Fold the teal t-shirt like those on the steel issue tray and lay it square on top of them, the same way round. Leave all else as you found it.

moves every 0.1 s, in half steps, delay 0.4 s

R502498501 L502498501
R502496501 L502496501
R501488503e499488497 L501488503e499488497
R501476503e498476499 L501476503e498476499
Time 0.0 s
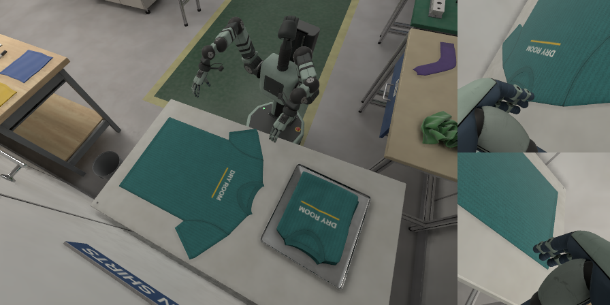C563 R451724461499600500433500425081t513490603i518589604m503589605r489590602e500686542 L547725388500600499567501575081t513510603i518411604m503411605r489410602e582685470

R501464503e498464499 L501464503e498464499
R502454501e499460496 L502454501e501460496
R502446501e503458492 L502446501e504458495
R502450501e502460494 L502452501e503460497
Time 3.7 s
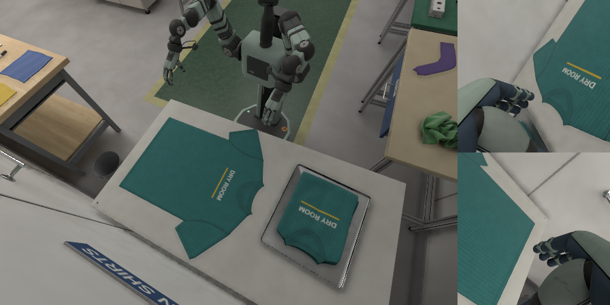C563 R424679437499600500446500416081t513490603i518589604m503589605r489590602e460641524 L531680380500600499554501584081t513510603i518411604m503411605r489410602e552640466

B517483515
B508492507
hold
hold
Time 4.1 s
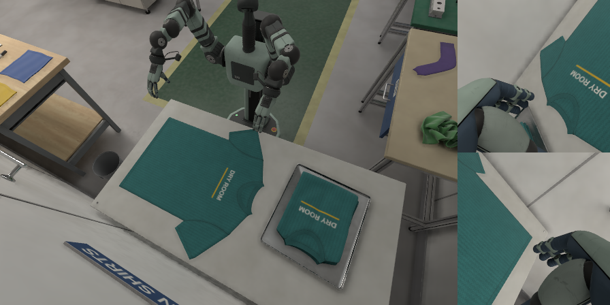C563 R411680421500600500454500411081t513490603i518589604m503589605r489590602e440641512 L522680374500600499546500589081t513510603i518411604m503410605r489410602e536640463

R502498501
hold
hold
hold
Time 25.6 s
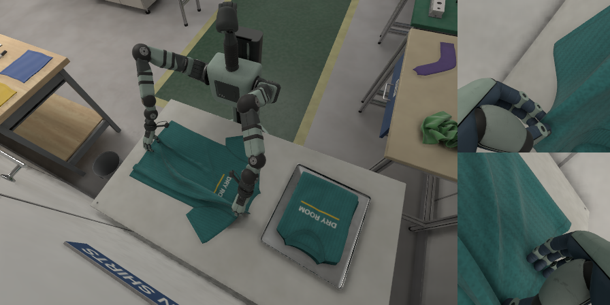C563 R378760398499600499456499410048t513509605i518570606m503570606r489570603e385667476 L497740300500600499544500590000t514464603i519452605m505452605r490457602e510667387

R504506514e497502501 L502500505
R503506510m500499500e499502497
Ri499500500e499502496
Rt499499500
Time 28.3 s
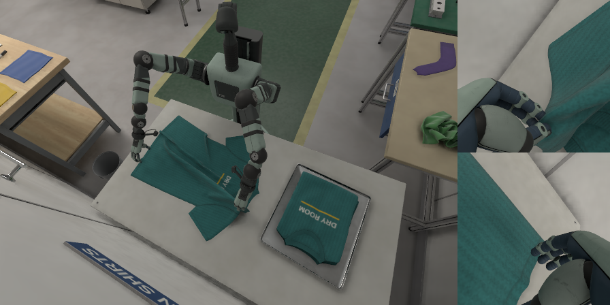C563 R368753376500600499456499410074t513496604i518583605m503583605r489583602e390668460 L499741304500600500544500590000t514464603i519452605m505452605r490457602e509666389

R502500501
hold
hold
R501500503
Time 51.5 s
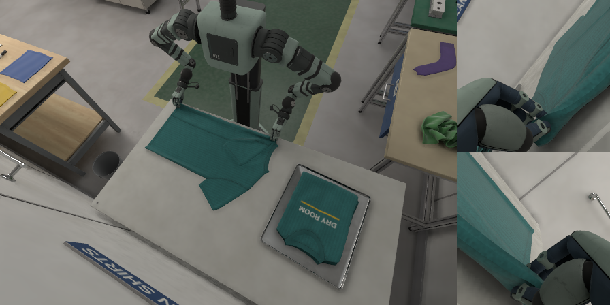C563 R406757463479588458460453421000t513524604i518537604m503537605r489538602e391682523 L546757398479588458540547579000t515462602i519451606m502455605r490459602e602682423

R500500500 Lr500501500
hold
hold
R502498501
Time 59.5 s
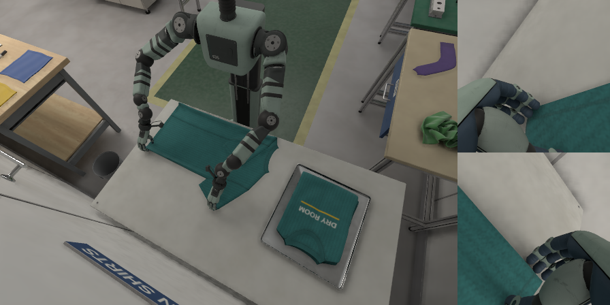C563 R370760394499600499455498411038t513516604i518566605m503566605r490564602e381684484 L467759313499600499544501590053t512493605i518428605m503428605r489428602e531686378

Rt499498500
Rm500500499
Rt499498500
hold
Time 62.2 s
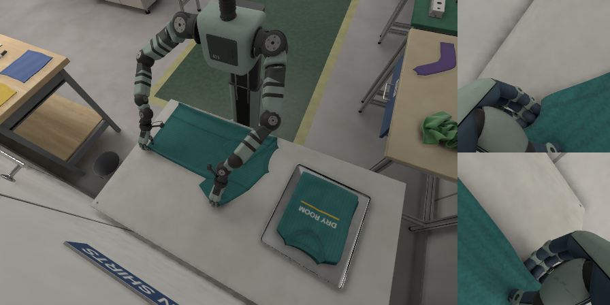C563 R371761395499600498455498411024t513521604i518557605m503558605r490557602e380684484 L468760315499600499544502590035t512485604i518437605m503438605r490438603e534688379

R502502505500500500500t500503500i500496500m500495500r500495500 L504504508t500497500i500505500m500504500r500506500
Rt500503500i500496500m500495500r500495500 Lt500497500i500505500m500504500r500506499
Rt499503500i500495500m500495500r500495500 Lt500497500i500505500m500504500r500506499
Rt499503500i500495500m500495500r500495500 Lt500496500i500505500m500504500r500506500
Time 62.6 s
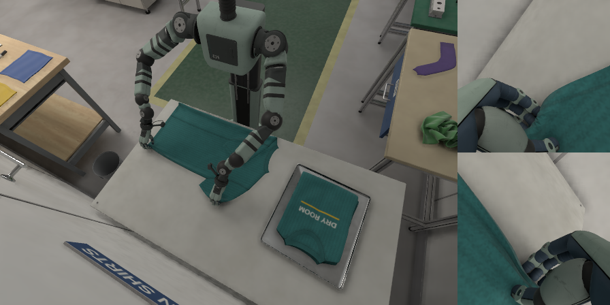C563 R371761396499600498456498410014t513526604i518553605m503553605r490552602e380683485 L469760317499600499544502590024t512480604i518443605m503443605r490445603e536689379

Rt500504500i500494500m500495500r500495500 Lt500496500i500505500m500504500r500505500
Rt500505500i500494499m500494499r500495500 Lt500496500i500505500m500504500r500505500
Rt500506500i500493499m500493499r500495500 Lt500496500i500505500m500504500r500506500
Rt500501499i500493498m500493499 Lt500495500i500506499m500504500
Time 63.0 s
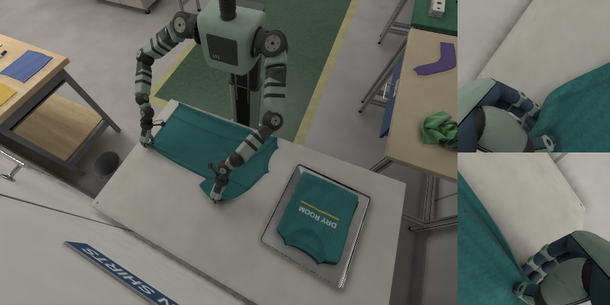C563 R372761397499600498456498410007t513529604i518549606m503548605r490547602e380683486 L469760317499600499544502590015t512476604i517449605m504448605r489452602e536689379

Rm500493499 Lt500495500i500506499m500504500
Rt501516495i499492497m501495497 Lt500494500i500505499m500504501
Rt503531487i498485493m501492494 Lt500498499i500505498m500504500
Rt506542477i497478488m502489492 Lm500505499
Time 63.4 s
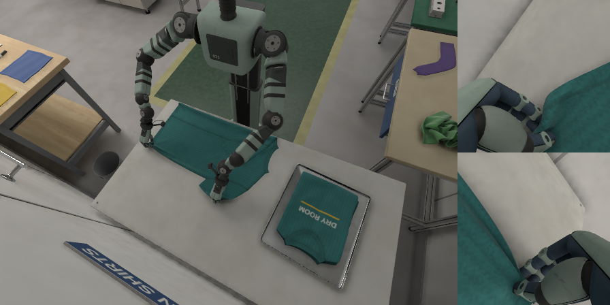C563 R372760397499600498456498410002t513530605i518545606m503544606r490541602e380683486 L469760317499600499544502590007t512473604i518454606m504453605r489459602e536689379

R500502500t506541476i497476487 Lt501491498m500502499
Lt503476491i498512495m500505497
Lt505463482i497519490m501509494
Lt506460476i496523487m501511493
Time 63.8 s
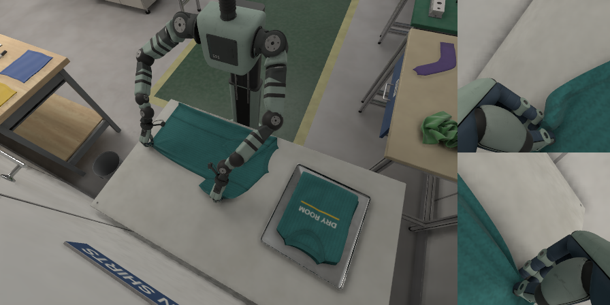C563 R372760397499600498456498410000t512530605i518544606m502542606r490539602e380683486 L469760317499600499544502590002t512472605i518458605m503457606r489461603e536689379

L502504501
Lt506461477m501511494
hold
R502502501 L504502501
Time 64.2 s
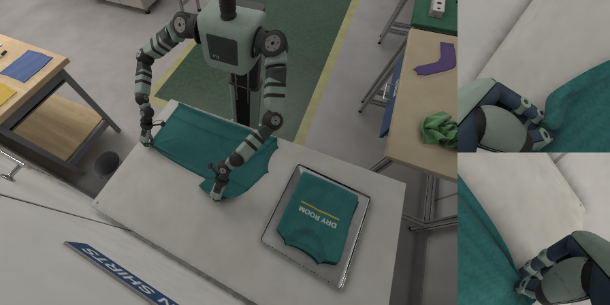C563 R372760397499600498456498410000t512532605i518545606m502543606r490539602e380683486 L469760318499600499544502590000t513470605i520459605m503458605r489462602e536689379

R503494503497500501500 L505482504498500499500
R502482505 L506460508496500501500
R504476506495500502500 L507448511494500504500
R506474506492500504500 L511450517494500504500
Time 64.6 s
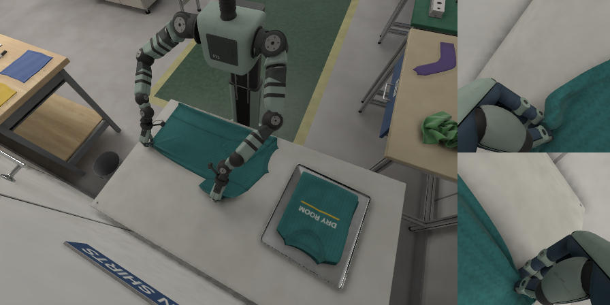C563 R372760397499600498456498410000t512532605i518545606m502543606r490539602e380683486 L469760318499600499544502590000t512469605i518458605m504458605r489462602e536689379

R507478511494500504500 L513454524495500502500e535500504
R505478510494500504500 L513456528495500502500
R507482511493500502500 L515460531495500502500
R506482513493500502500 L518460534494500504500
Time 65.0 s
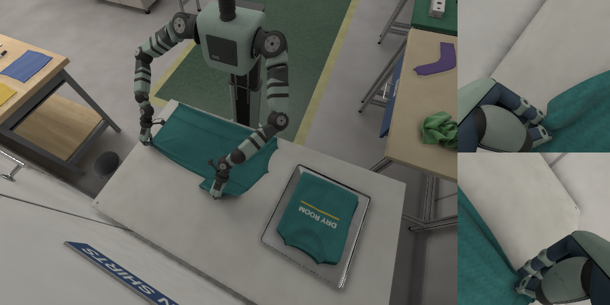C563 R372757397498600496456495410000t512532605i518545606m502543606r490539602e379681488 L470752319498600496544505590000t512469605i518458605m504458605r489462602e542688378

R507482515495500502500 L520464541495500502500
R509482516495500502500e500496519 L523464544495500502500
R511486517495500502500 L524468547495500502500
R509486518495500502500 L524472547495500502500e537502515
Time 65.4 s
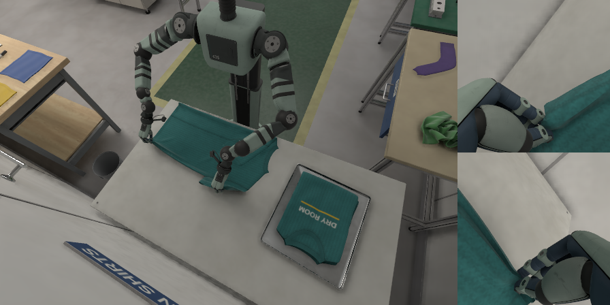C563 R373753400496599490456489411000t512532605i518545606m502543606r490539602e378678493 L473742326495599491544510589000t512469605i518458605m504458605r489462602e553687380

R506490513 L517482531
R504496506497500501500 L508494513
L501500503500500500500
L500500500
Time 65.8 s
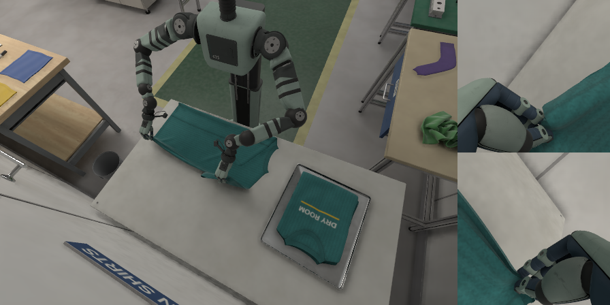C563 R375749403494599487456485411000t512532605i518545606m502543606r490539602e377676498 L478735335493599487544515589000t512469605i518458605m504458605r489462602e562686382

hold
R501498503
hold
hold
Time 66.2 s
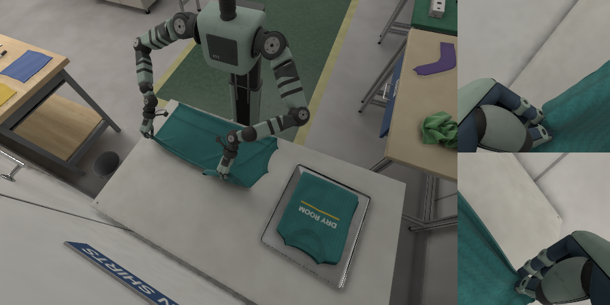C563 R375749404493599486456484412000t512532605i518545606m502543606r490539602e377676499 L479735337493599486544515589000t512469605i518458605m504458605r489462602e564687382

hold
hold
hold
hold
hold
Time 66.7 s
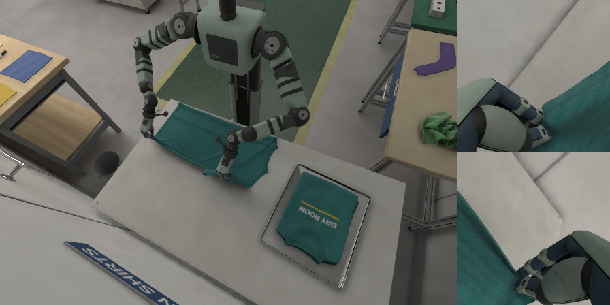C563 R375749404493599486456484412000t512532605i518545606m502543606r490539602e377676499 L479734337493599486544515589000t512469605i518458605m504458605r489462602e563686382

Le499488491
Le497470478
L500498500e497458471
Le495456473
L501500503e492454474
Le492452474
Le490452475
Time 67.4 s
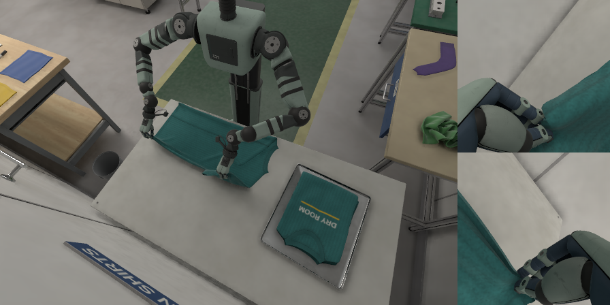C563 R375749404493599486456484412000t512532605i518545606m502543606r490539602e377676499 L479734337493599486544515589000t512469605i518458605m504458605r489462602e563681379

Le486456478
Le482454479
Le479452480
Le479454482
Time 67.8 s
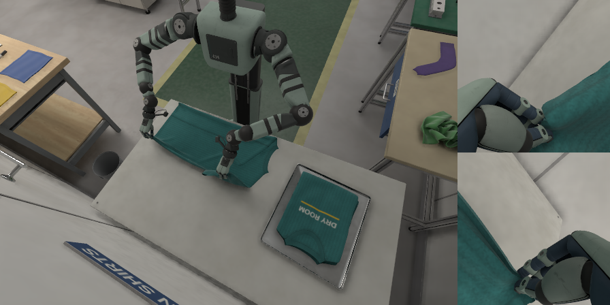C563 R375749404493599486456484412000t512532605i518545606m502543606r490539602e377676499 L479735337493599486544515589000t512469605i518458605m504458605r489462602e562673375

Le476454483
Le471454486
L501498503e469450485
Le464450487
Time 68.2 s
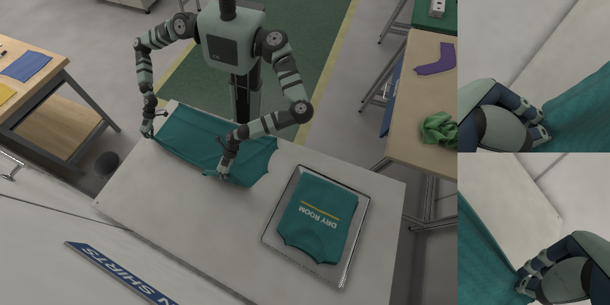C563 R375749404493599486456484412000t512532605i518545606m502543606r490539602e377676499 L479735337493599486543515589000t512469605i518458605m504458605r489462602e559663370

L502498505e462450489
R506496508499500502500 L512492521e478458497
R509492516497500503500 L523482542497502501500e506468502
R511490523495500502500 L531480557495500502500e522486503
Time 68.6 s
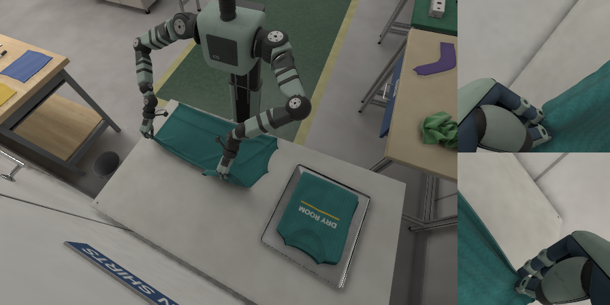C563 R375749404493599486456484412000t512532605i518545606m502543606r490539602e377676499 L479735337493599486543516589000t512469605i518458605m504458605r489462602e553653367

R513488524493500502500 L531482562492500504500
R512492521492500504500 L531486562
R510496520494500504500 L531492562495500502500
R511498523495500502500 L529496561495500502500
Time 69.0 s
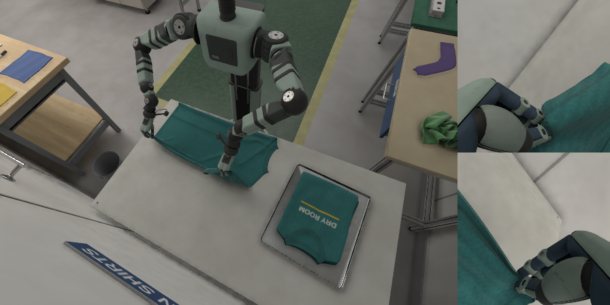C563 R376748405492599485456483412000t512532605i518545606m502543606r490539602e377675500 L481733341493599485544516588000t512469605i518458605m504458605r489462602e550644366

R511498523495500502500 L529500561495500502500
R514500522495500502500 L529504563495500502500
R512500521494500504500 L529506563495500502500
R510502520494500504500 L531510557495500502500e336436498
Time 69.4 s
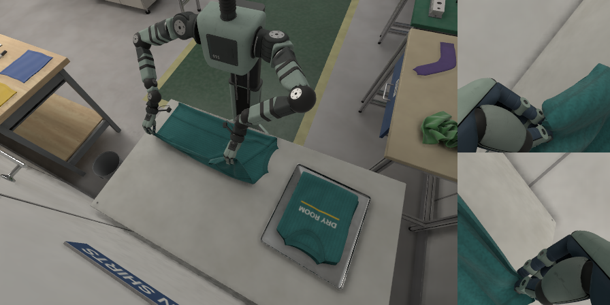C563 R378747410490597480457478413000t512532605i518545606m502543606r490539602e377672505 L488730356490598480543522587000t512469605i518458606m504458605r489462602e556643368

R507506522493500502500 L530512553493500502500e339468507
R508508520493500502500 L528516552493500502500e392520511
R512508519495500502500 L530522553495500502500e439550506
R515506518494500504500 L532526549495500502500e462566506
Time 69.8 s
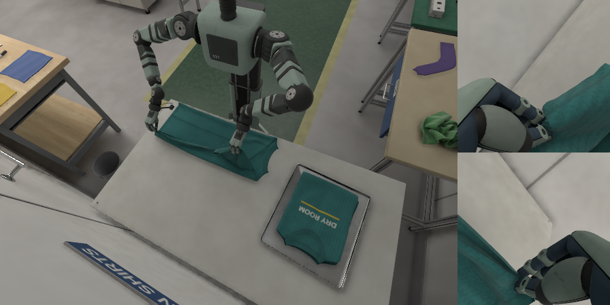C563 R381747414488596476457473414000t512532605i518545606m502543606r490539602e378671508 L494731369488596477543526586000t512468605i518458606m503458605r489462602e537635367

R513508517494500504500 L528528546495498502500e472572507
R509506512 L518520532e485552505
R502502505 L508508513498500499500e494524504
Le499506502
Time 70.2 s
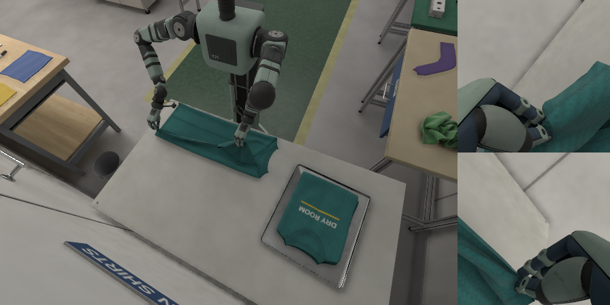C563 R382749418487595472458469415000t512532605i518545606m502543606r490539602e379672509 L499734379486595473542531585000t512468604i518458606m503458605r489462602e521639369

hold
hold
hold
R502498501
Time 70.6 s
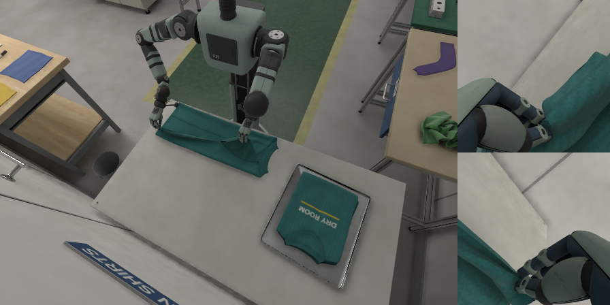C563 R383750420485594470458467416000t512533605i518545606m502543606r490539602e380673510 L503738385485594470542534585000t511468604i518458606m503458605r489462602e517650369

hold
hold
L502500501
hold
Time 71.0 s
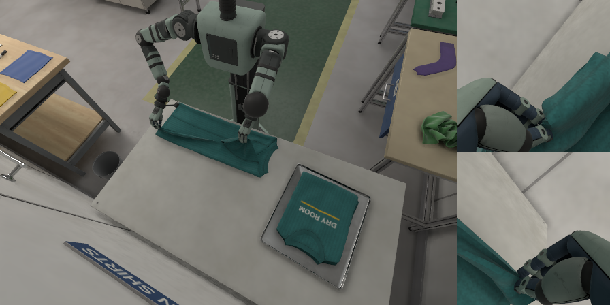C563 R383750420485594470458467416000t512533605i518545606m502543606r490539602e380673510 L503738385486594470542533585000t511468604i518458606m503458605r489462602e517650369

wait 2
R502498501 L502500501
R501498498 L501500498 B498500500
R500498494 L499500496 B497500500
R498498493 L498498493 B495500500
R497498490 L497498490 B494500500
R496498488 L496498488 B492500500
R495498483 L495500485 B491500500
